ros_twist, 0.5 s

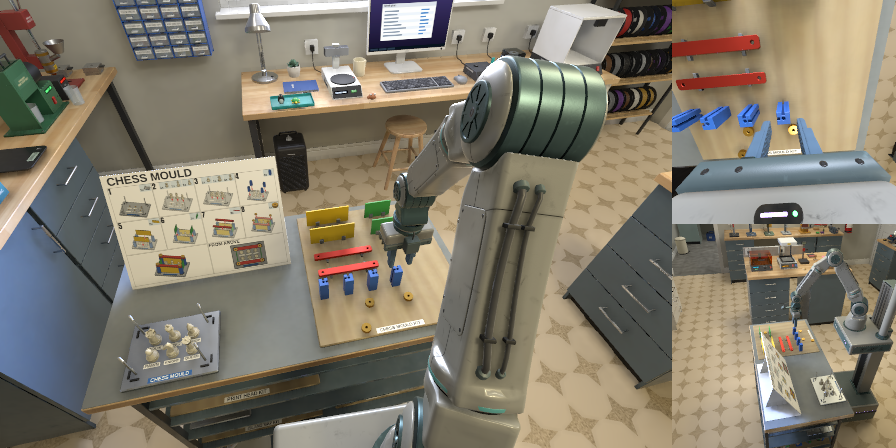R 489 -94 105, 0 0 -100, 7 -100 0, 36. Base. Camera 4 138 747, 70 -10 -71, -15 -99 0

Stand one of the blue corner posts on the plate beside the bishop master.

twist: {linear: {x: -0.002, y: 0.000, z: -0.020}, angular: {x: 0.00, y: 0.00, z: -0.02}}
gripper: {position: 0.036}
cmd_vel: {linear: {x: 0.000, y: 0.000}, angular: {z: 0.000}}
